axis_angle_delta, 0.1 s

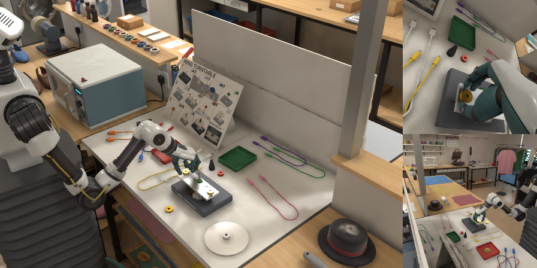R 484 -271 950, 0 -1 -100, 99 -14 0, 31, tips 15 24 124, 24 70 126, 6 70 126, -9 40 61, -22 40 56. Camera -84 -1423 1955, 41 73 -55, 86 -51 -5

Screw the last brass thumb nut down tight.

position: 0.0 0.0 0.0; rotation: 0.02 0.01 1.00 25.2; gripper: 2.9; thumb: 0.0 0.0 0.0; index: 0.0 -0.1 0.0; middle: 0.0 -0.1 0.0; ring: 0.0 0.0 0.2; little: 0.0 0.0 0.2
